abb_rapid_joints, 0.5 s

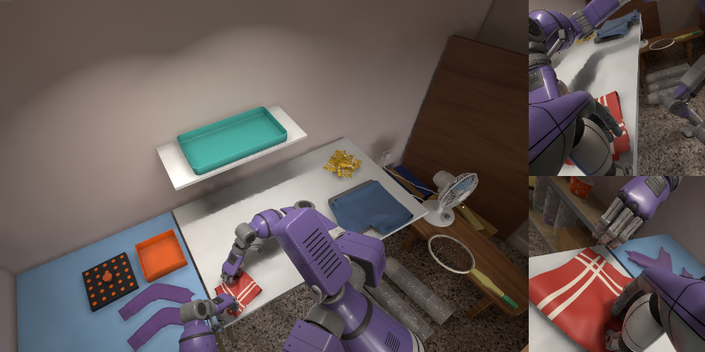R joints 110 28 -70 99 87 -68 -18, 513 36 18, 1 0 -100, 12 99 0, 22, tips 16 31 122, 21 67 124, 4 70 124, -13 68 122. L joints 107 63 -61 110 117 -84 -42, 428 186 54, -17 3 -99, 4 100 3, 38, tips 15 -20 124, 21 -73 125, 4 -73 125, -13 -73 121. Torso joints 238. Base. Camera 45 470 1329, 38 -56 -74, -85 -53 -3
T_ROB_R: MoveAbsJ [110.4,28.2,-69.7,99.3,86.8,-68.5,-17.5], vmax, fine, tool0;
T_ROB_R: g_MoveTo 22.5;
T_ROB_R: Set_thumb [15.8,31.0,122.5];
T_ROB_R: Set_index [21.1,66.9,124.2];
T_ROB_R: Set_middle [4.2,70.1,124.5];
T_ROB_R: Set_ring [-12.6,67.6,121.7];
T_ROB_L: MoveAbsJ [107.4,63.1,-60.9,110.4,116.5,-84.3,-42.1], vmax, fine, tool0;
T_ROB_L: g_MoveTo 38.2;
T_ROB_L: Set_thumb [15.0,-20.2,124.2];
T_ROB_L: Set_index [21.1,-73.4,125.3];
T_ROB_L: Set_middle [3.8,-73.5,125.4];
T_ROB_L: Set_ring [-12.6,-73.5,121.5];
Set_torso [238.3];
Set_base [0.0,0.0,0.0];

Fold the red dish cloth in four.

T_ROB_R: g_MoveTo 25.7;
T_ROB_R: Set_thumb [14.8,27.7,123.6];
T_ROB_R: Set_index [21.1,67.2,124.6];
T_ROB_R: Set_middle [4.2,68.9,125.2];
T_ROB_R: Set_ring [-12.5,63.5,121.7];
T_ROB_L: MoveAbsJ [108.0,62.6,-60.6,110.5,116.7,-84.8,-41.1], vmax, fine, tool0;
T_ROB_L: g_MoveTo 40.3;
T_ROB_L: Set_thumb [15.0,-18.2,124.2];
T_ROB_L: Set_index [21.1,-75.4,125.2];
T_ROB_L: Set_middle [3.8,-75.5,125.4];
T_ROB_L: Set_ring [-12.6,-76.5,121.5];
Set_base [-0.1,-0.1,0.0];
